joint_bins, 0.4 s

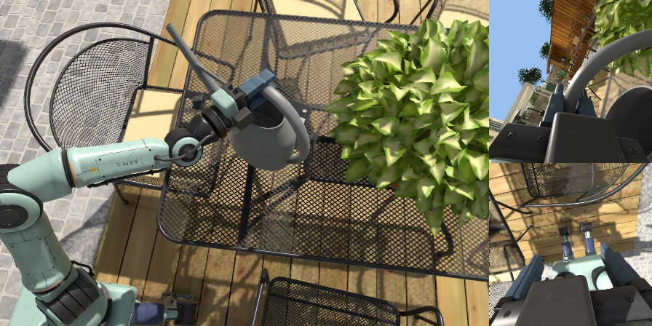R joints -46 24 5 55 -24 109 43, 297 15 1103, 0 0 -100, 0 -100 0, 94. L joints -30 -17 -60 99 -164 29 63, 320 662 1138, 67 74 4, 21 -13 -97, 23. Torso joints 201. Camera 333 284 1696, -6 33 -94, 99 14 -1

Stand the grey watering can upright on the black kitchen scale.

128 128 128 128 128 128 128 255 38 77 81 86 129 91 57 0 128
